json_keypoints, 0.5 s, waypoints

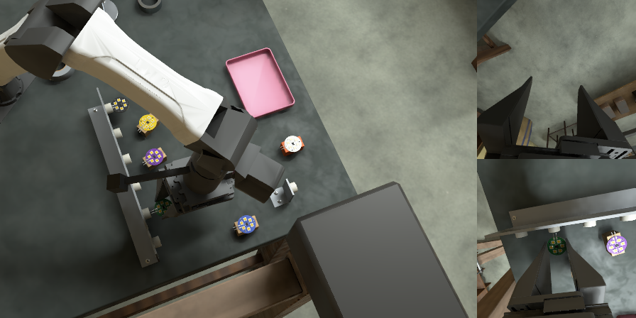R 425 -357 836, -17 -21 -96, -79 62 0, 29. L 399 291 913, -5 -2 -100, -7 100 -1, 75. Camera 599 -540 1717, -11 34 -94, 88 47 6
{"right": {"points": [444.7, -331.1, 951.8, 443.9, -371.9, 836.4, 405.6, -341.7, 836.3]}, "left": {"points": [405.1, 292.8, 1033.3, 395.8, 338.2, 912.8, 402.2, 243.4, 914.1]}}

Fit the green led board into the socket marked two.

{"right": {"points": [443.5, -332.6, 951.8, 438.0, -370.3, 836.4, 407.6, -346.3, 836.5]}, "left": {"points": [405.1, 292.7, 1033.2, 395.8, 338.0, 912.8, 402.2, 243.2, 914.1]}}
